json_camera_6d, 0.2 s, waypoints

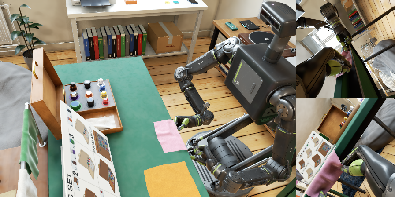R 133 156 1168, -46 53 -71, -88 -37 30, 0, tips 15 41 126, 25 50 126, 5 48 126, -10 40 59, -21 40 54. L 169 246 1069, -97 -15 17, -23 67 -71, 0, tips 14 -42 126, 25 -48 125, 9 -52 127, -10 -42 56, -22 -42 51. Base. Camera 1635, 8 -72 -69
{"right": {"position": [0.133, 0.156, 1.168], "rotation": [0.104, -0.766, -0.634, -0.881, -0.367, 0.299], "gripper": 0.000, "thumb": [0.015, 0.041, 0.126], "index": [0.025, 0.050, 0.126], "middle": [0.005, 0.048, 0.126], "ring": [-0.010, 0.040, 0.059], "little": [-0.021, 0.040, 0.054]}, "left": {"position": [0.169, 0.246, 1.069], "rotation": [0.010, 0.731, 0.682, -0.226, 0.666, -0.711], "gripper": 0.000, "thumb": [0.014, -0.042, 0.126], "index": [0.025, -0.048, 0.125], "middle": [0.009, -0.052, 0.127], "ring": [-0.010, -0.042, 0.056], "little": [-0.022, -0.042, 0.051]}, "base": [0.000, 0.000, 0.000]}

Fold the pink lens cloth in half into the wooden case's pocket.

{"right": {"position": [0.144, 0.150, 1.169], "rotation": [0.104, -0.766, -0.634, -0.881, -0.367, 0.299], "gripper": 0.000, "thumb": [0.016, 0.059, 0.119], "index": [0.022, 0.041, 0.123], "middle": [0.005, 0.041, 0.122], "ring": [-0.010, 0.041, 0.057], "little": [-0.021, 0.041, 0.052]}, "left": {"position": [0.181, 0.243, 1.069], "rotation": [0.010, 0.731, 0.683, -0.226, 0.667, -0.710], "gripper": 0.000, "thumb": [0.016, -0.063, 0.119], "index": [0.021, -0.040, 0.122], "middle": [0.006, -0.041, 0.122], "ring": [-0.010, -0.042, 0.056], "little": [-0.021, -0.041, 0.051]}, "base": [0.000, 0.000, 0.000]}
